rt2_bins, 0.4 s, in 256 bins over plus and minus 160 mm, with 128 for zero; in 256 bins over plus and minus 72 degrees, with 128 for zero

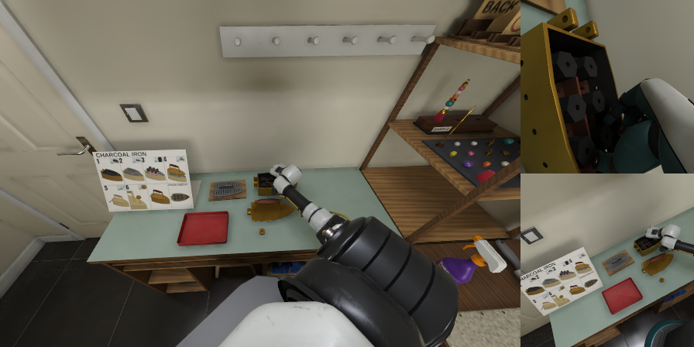R 474 -560 54, 11 -42 -90, 99 4 10, 19, tips 15 23 124, 15 71 126, 6 43 74, -10 40 66, -21 39 60. Base. Camera 52 -59 761, 53 -46 -72, -66 -75 0

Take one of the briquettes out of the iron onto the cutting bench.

0 128 128 128 128 128 128 223 128 132 128 128 123 128 128 128 128 128 128 128 128 128 128 128 128 128
